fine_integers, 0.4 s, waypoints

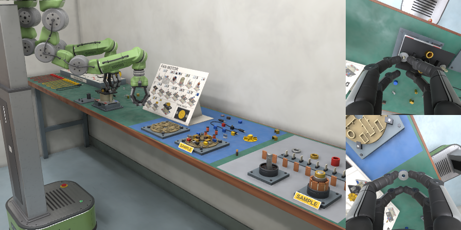R 410 -423 110, -1 0 -100, -86 51 1, 17, tips 18 -16 147, 18 16 146, -18 6 143, -18 -6 143. L 435 -89 131, 0 -1 -100, -29 96 -1, 10, tips 18 14 146, 18 -12 145, -18 -14 147, -18 14 147. Base. Camera -642 -2010 641, 60 74 -30, 78 -63 -2
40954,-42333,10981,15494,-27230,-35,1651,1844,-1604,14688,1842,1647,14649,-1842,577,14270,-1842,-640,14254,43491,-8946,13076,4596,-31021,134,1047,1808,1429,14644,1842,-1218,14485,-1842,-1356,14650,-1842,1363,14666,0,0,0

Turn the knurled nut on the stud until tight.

41011,-42330,10933,15600,-27161,-28,251,1885,-426,14160,1442,-153,13949,-1842,-17,14017,-1842,-86,13999,42926,-10380,12464,-10290,-29594,-90,1512,1808,1449,14652,1842,-1618,14785,-1842,-1390,14662,-1842,1395,14677,-1,0,0
